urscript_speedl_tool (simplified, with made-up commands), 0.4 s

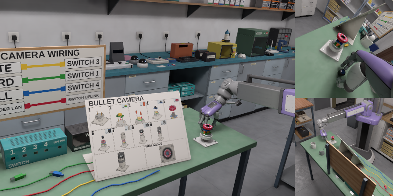R 344 580 1205, 0 100 0, -88 -1 -47, 35, tips 15 22 122, 24 72 123, 6 72 123, -9 31 78, -19 32 70. Base. Camera 604, 3 35 94, 100 -8 0

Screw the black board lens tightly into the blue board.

speedl(in_tool([0.000, 0.000, 0.002, 0.00, 0.00, 0.00]), a=5)
rq_move(179)
set_thumb([0.000, 0.009, 0.001])
set_index([0.000, -0.008, 0.000])
set_middle([0.000, -0.012, 0.000])
set_ring([0.000, 0.000, 0.000])
set_little([0.000, 0.000, 0.000])
set_base([0.000, 0.000, 0.000])
